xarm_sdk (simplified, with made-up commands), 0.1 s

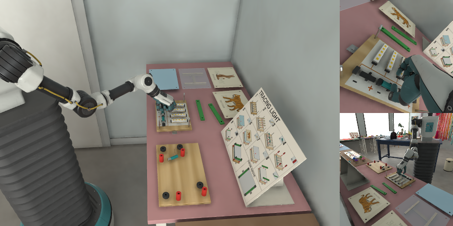R 601 -291 36, 0 0 -100, 74 -68 0, 13, tips 17 26 109, 18 65 108, 7 44 74, -10 40 66, -22 39 59. Base. Camera -157 -1098 906, 55 56 -62, 72 -69 1
arm.set_servo_cartesian([600.8, -291.2, 35.5, -179.8, 0.2, 47.5])
arm.set_gripper_position(115)
arm.move_thumb(17.4, 26.3, 108.6)
arm.move_index(17.8, 64.6, 107.9)
arm.move_middle(6.5, 43.9, 73.7)
arm.move_ring(-9.8, 40.0, 65.6)
arm.move_little(-21.6, 39.4, 59.0)
base.move(0.0, 0.0, 0.0)

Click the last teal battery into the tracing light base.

arm.set_servo_cartesian([601.2, -291.6, 35.8, -179.9, 0.1, 47.5])
arm.set_gripper_position(92)
arm.move_thumb(17.3, 28.7, 107.1)
arm.move_middle(6.5, 43.9, 74.5)
arm.move_ring(-9.8, 40.0, 65.7)
arm.move_little(-20.9, 39.4, 58.4)
base.move(0.1, -0.1, 0.0)
